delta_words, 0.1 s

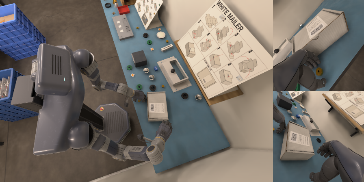R 145 865 90, 14 97 18, 50 -23 84, 62, tips 15 8 125, 21 85 126, 4 85 125, -12 86 121, -28 88 109. L -1 1010 326, 0 100 0, -100 0 3, 45, tips 15 -17 124, 21 -78 125, 4 -75 125, -13 -76 122, -27 -78 109. Base. Camera 1824, -2 93 38, 100 2 0

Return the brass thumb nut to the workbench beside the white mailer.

R right 0 open 1t500500500i500500500m500500500r500500500l500500500 L right 0 close 4t500495500i500501500m500500500r500500500l500500500 B500500500
